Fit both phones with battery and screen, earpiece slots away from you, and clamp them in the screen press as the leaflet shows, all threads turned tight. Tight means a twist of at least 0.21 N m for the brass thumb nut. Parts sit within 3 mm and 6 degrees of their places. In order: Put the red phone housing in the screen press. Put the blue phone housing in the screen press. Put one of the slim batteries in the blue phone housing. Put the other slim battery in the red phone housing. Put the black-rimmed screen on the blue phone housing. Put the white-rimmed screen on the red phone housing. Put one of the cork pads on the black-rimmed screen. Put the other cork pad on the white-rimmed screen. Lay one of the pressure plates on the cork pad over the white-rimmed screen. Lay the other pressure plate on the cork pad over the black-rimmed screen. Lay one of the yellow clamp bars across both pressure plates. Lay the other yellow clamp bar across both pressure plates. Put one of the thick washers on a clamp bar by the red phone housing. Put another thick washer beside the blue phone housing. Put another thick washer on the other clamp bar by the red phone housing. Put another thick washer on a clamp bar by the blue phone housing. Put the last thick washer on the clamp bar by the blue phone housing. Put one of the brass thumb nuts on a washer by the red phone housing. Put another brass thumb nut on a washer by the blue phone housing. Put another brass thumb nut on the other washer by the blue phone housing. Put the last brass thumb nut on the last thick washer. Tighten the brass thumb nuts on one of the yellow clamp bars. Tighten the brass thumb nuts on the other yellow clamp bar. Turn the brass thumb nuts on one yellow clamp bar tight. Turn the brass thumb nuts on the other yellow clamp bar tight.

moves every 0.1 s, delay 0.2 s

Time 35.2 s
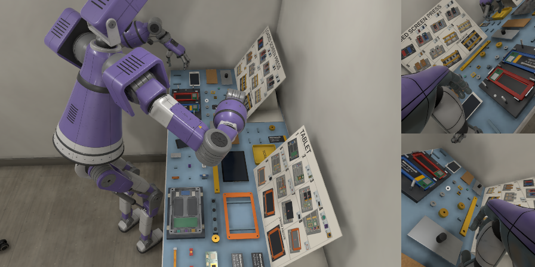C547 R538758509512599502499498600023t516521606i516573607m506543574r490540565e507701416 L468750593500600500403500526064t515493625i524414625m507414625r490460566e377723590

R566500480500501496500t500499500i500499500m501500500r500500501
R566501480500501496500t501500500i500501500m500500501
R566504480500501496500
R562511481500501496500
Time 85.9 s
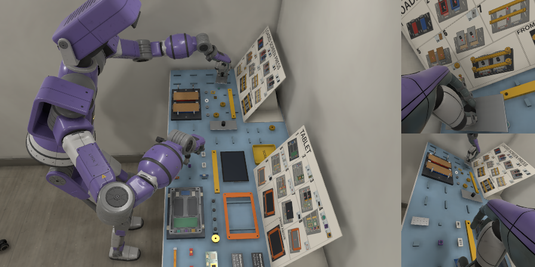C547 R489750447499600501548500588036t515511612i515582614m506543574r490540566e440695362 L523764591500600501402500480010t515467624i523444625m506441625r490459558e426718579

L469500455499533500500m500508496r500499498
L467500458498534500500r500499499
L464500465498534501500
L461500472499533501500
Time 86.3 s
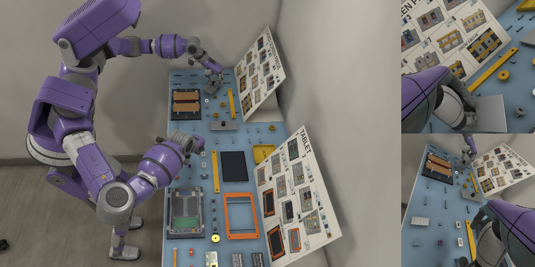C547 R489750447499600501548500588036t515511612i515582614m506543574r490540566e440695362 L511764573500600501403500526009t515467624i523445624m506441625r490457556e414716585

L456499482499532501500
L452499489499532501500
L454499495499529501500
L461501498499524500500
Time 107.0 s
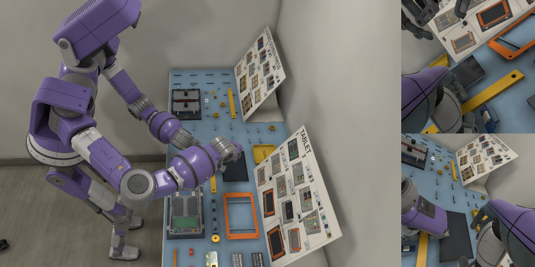C547 R523750439500600500549500587036t515511612i515582614m506543574r490540566e453696374 L509781452507600501400507496013t517473607i517433608m506457575r490460567e433742509

L500501499i501505500e505498503
L501501499i500501500
Lt501499500
Lt500499499i500504498m500500499r500500499
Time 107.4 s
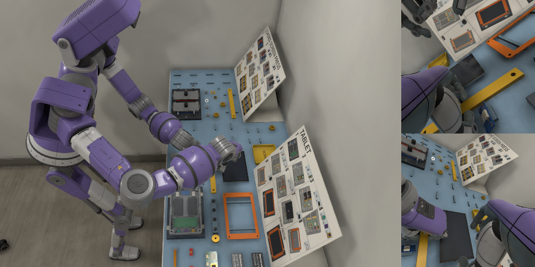C547 R523750439500600500549500587036t515511612i515582614m506543574r490540566e453696374 L509782451506600501400506496008t517470606i518437608m506457575r490460567e435741510

Lt501496497i501508496m500500497r500500497
Lt501493496i502510495
Li501508496m500500497r500500497
Lt501491497i501509497m500500497r500500497
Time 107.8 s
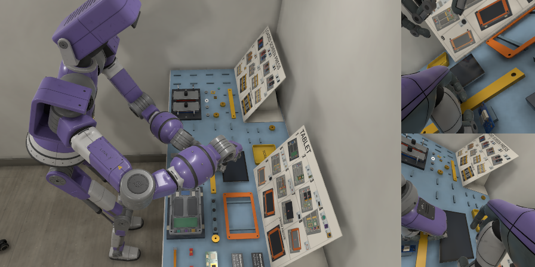C547 R523750439500600500549500587036t515511612i515582614m506543574r490540566e453696374 L509782451506600501400506496007t517469606i518438607m506457572r490460564e435741510

L500496499m500500497r500500497
L500490500i502510496m500500497r500500497e508497505
L500476501m500500497r500500497e517492511
L498466506e521489517
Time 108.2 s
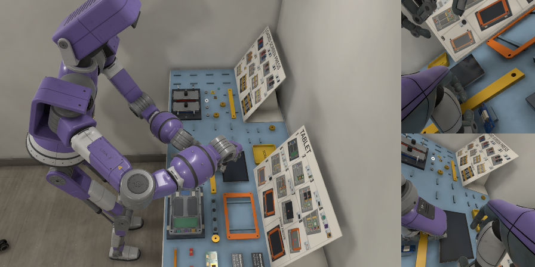C547 R523750439500600500549500587036t515511612i515582614m506543574r490540566e453696374 L509780451507600500400507496007t517469607i518438608m506457569r490460560e436741510

L491466523499500501500t501491495m500500497r500499497e510495528
L484475543e496503542
L478486559500500502500e484508553
L476494564m500499498r500499499e474510553
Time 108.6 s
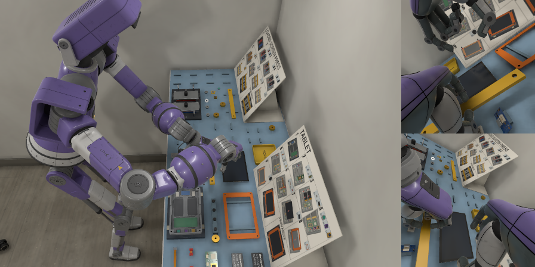C547 R523750439500600500549500587036t515511612i515582614m506543574r490540566e453696374 L506768460506600500400506496007t517469607i518438608m506457565r490459557e439739522

L475499565
L475501564
L475500564501500501500
L475500566501500502500
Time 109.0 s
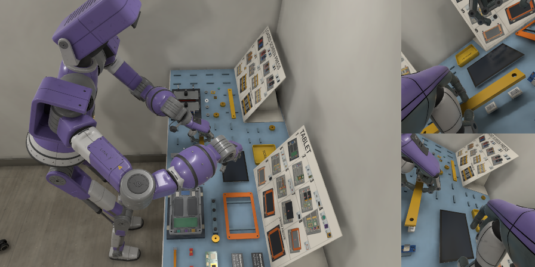C547 R523750439500600500549500587036t515511612i515582614m506543574r490540566e453696374 L496766485506600500400505496007t517469607i518438608m506456563r490458556e428742544

L475500565e464480560
L476500564e462472560
L476500565500500501500e460463559
L476500563e460453555
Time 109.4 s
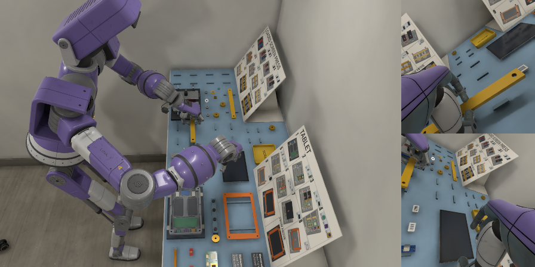C547 R523750439500600500549500587036t515511612i515582614m506543574r490540566e453697374 L486766512504600500400504496007t517469607i518438608m506456563r490458556e412735568

L476500562500500501500e462442552
L476500562e466429548
L479500555500499501500e477426539
L483499546e492424529
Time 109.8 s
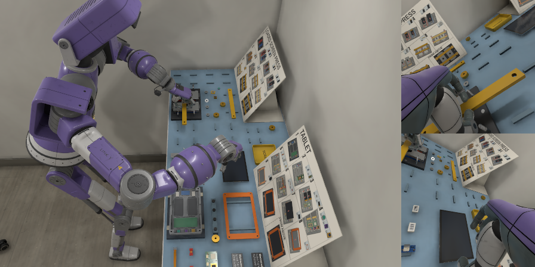C547 R523750439500600500549500587036t515511612i515582614m506543574r490540566e453697374 L476766537503600500400503497007t517469607i518438608m506456563r490458556e397712590

L487499534501500501500e508428520
L491499523
L495500512
L498500505500500501500
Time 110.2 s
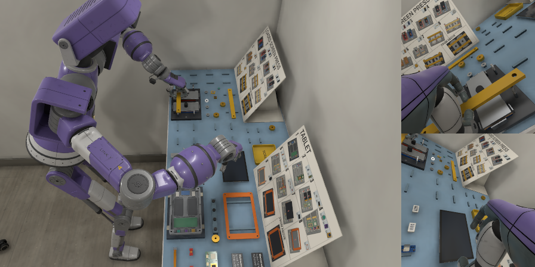C547 R523750439500600500549500587036t515511612i515582614m506543574r490540566e453696374 L471766552502600500400502496007t517469607i518438608m506456563r490458556e398683599

hold
hold
hold
L500502500
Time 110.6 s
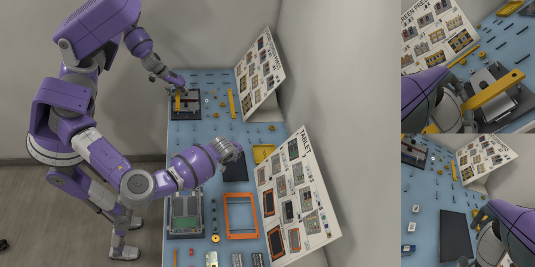C547 R523750439500600500549500587036t515511612i515582614m506543574r490540566e453697374 L470766553502600500400502496007t517469607i518438608m506456563r490458556e400679599

L501504500499500501500
L501505501
L500504501499500501500
L500504500
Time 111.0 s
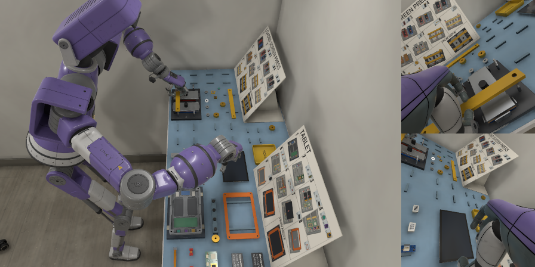C547 R523750439500600500549500587036t515511612i515582614m506543574r490540566e453697374 L470767553501600499400501496007t517469607i518438608m506456563r490458556e398682599

L500503500
L500503500
L500503500
L500504500
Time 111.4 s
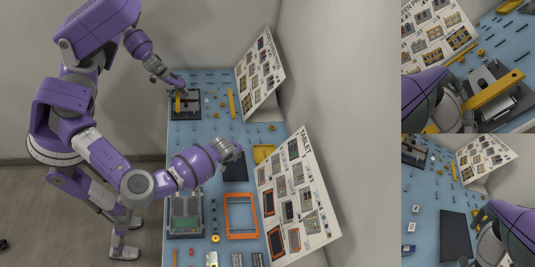C547 R523750439500600500549500587036t515511612i515582614m506543574r490540566e453697374 L470769553500600499400500496007t517469607i518438608m506456563r490458556e397685599

L500505500
L500506500
L500506500
L500505500
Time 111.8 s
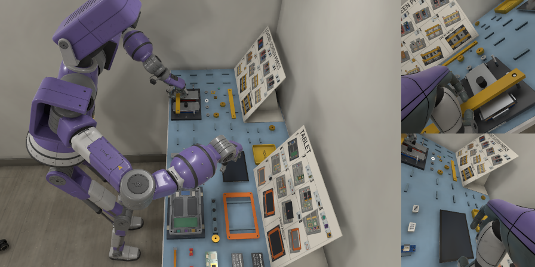C547 R523750439500600500549500587036t515511612i515582614m506543574r490540566e453697374 L470771554500600499400500496007t517469607i518438608m506456563r490458556e395688598

L500505500
L500505500
L500505500
hold
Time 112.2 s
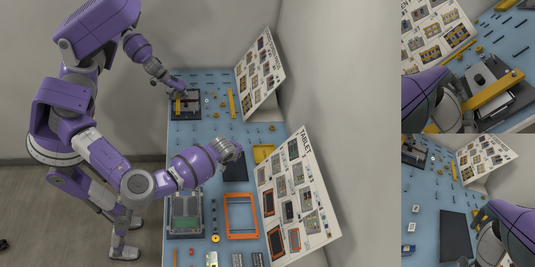C547 R523750439500600500549500587036t515511612i515582614m506543574r490540566e453697374 L470773553500600499400500496007t517469607i518438608m506456563r490458556e394692598

hold
hold
hold
Lt501495498i501505498
Lt501500500i500501500
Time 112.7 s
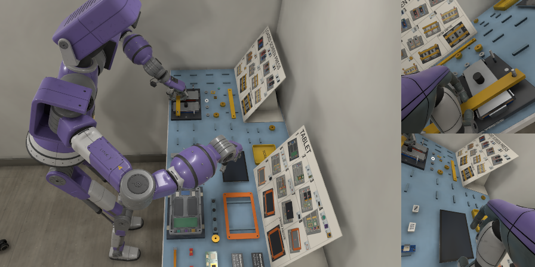C547 R523750439500600500549500587036t515511612i515582614m506543574r490540566e453697374 L470774554500600499400500496007t517469607i518438608m506456563r490458556e394692597

L500501500t500501500i500499500
Lt500502500i500498500
Lt500503500i500498500
L500500500t500503500i500497500
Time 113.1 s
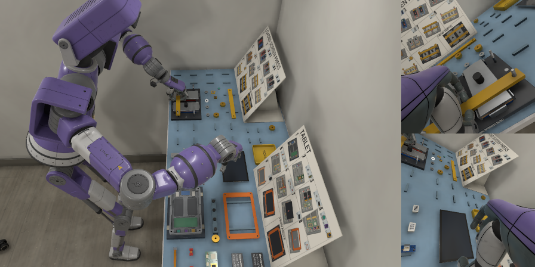C547 R523750439500600500549500587036t515511612i515582614m506543574r490540566e453697374 L470774554500600499400500496009t518470607i518437608m506456563r490458556e394693597

Lt499502500m500500501
Lt499500500i499498500m500501505r500501505
L500491500i499500499m500502507r500502506
L500477501m500501507r500502507
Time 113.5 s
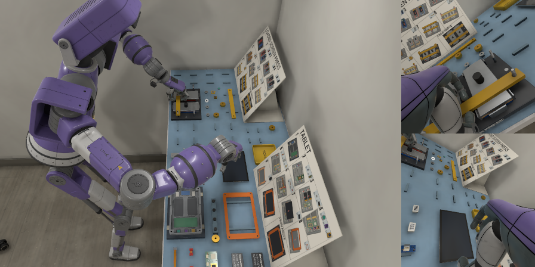C547 R523750439500600500549500587036t515511612i515582614m506543574r490540566e453697374 L470774554500600499400500496013t517473607i518434609m506456565r490458557e394693597

L501468501501500501500m500500506r500501505
L501470499m500499504r500500504
L500480499
L500490500
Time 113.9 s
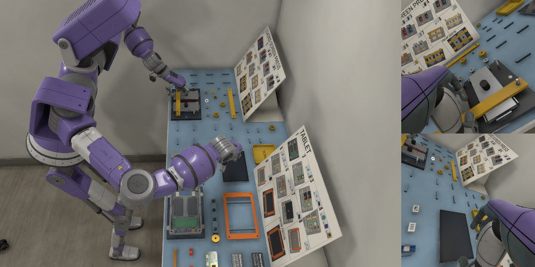C547 R523750439500600500549500587036t515511612i515582614m506543574r490540566e453697374 L470764554500600500400500496012t517472607i517434608m506457573r490460565e403674599

hold
hold
L500500500
Le497503500
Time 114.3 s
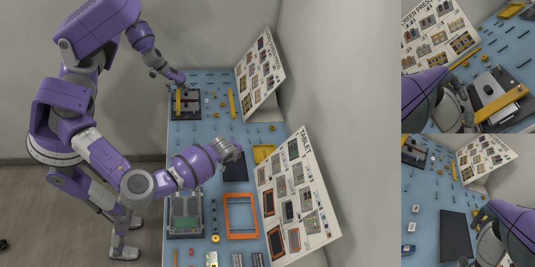C547 R523750439500600500549500587036t515511612i515582614m506543574r490540566e453697374 L470761554500600500400499496012t517472607i517434608m506456574r490460566e405669599

Le492510503
Le489513503
Le490512502
Re500499500 Le492510501
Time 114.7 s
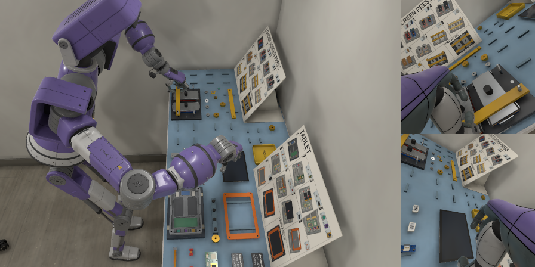C547 R523750439500600500549500587036t515511612i515582614m506543574r490540566e453696374 L470761553499600500400499496012t517472607i517434608m506456574r490460566e403671599

hold
Re500500498 Le496506500
hold
hold
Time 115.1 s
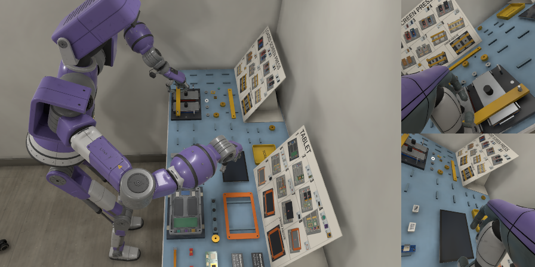C547 R523750439500600500549500587036t515511612i515582614m506543574r490540566e453696374 L470761554499600500400499496012t517472607i517434608m506456574r490460566e400674599

Re500501500 Le497503500
hold
L501499499500501500500
hold
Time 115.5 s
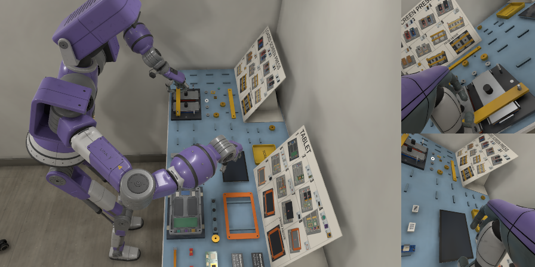C547 R523750439500600500549500587036t515511612i515582614m506543574r490540566e453696374 L470761554500600500400500496012t517472607i517434608m506456574r490460566e399676599

hold
Le497504500
hold
hold
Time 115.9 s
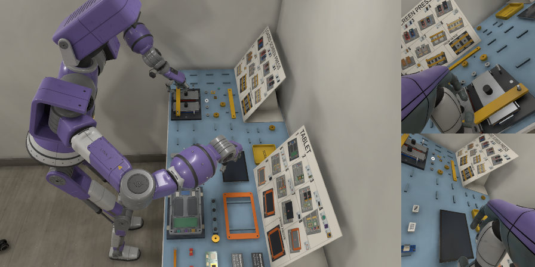C547 R523750439500600500549500587036t515511612i515582614m506543574r490540566e453696374 L470761554499600500400499497012t517472607i517434608m506456574r490460566e399676599

hold
hold
hold
hold
L515500501t500501499i500499500
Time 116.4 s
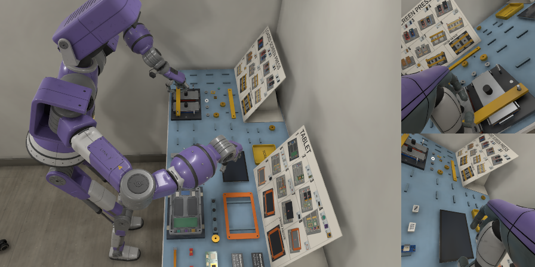C547 R523750439500600500549500587036t515511612i515582614m506543574r490540566e453696374 L470761554499600500400499497012t517472607i517434608m506456574r490460566e398677599

L532501502500502499500
L548501503500503499500t500501500i500499500
L558501503500504498500
L565501503500504498500
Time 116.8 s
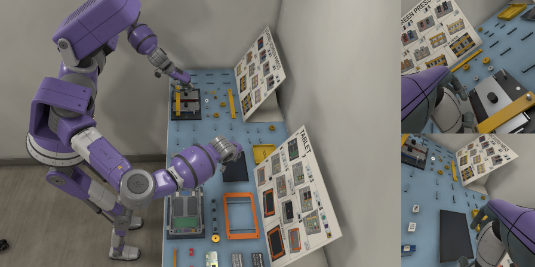C547 R523750439500600500549500587036t515511612i515582614m506543574r490540566e453696374 L481762554500600500400500499013t517473606i517433608m506456574r490460566e404683599

L567501503501504498500
L567501503501503498500e543524482
L565501503501503498500
L564502504500504498500
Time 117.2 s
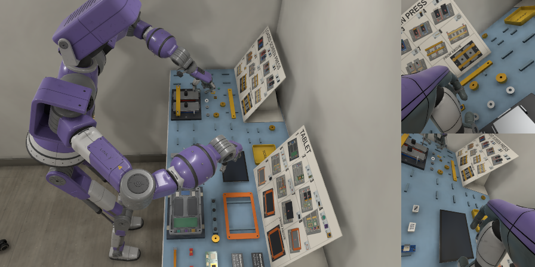C547 R523750439500600500549500587036t515511612i515582614m506543574r490540566e453696374 L508762555502600500400502505013t517473607i517433608m506456574r490460566e420695593

L561506504500504498500
L548516503
L533526502501502498500
L515528502
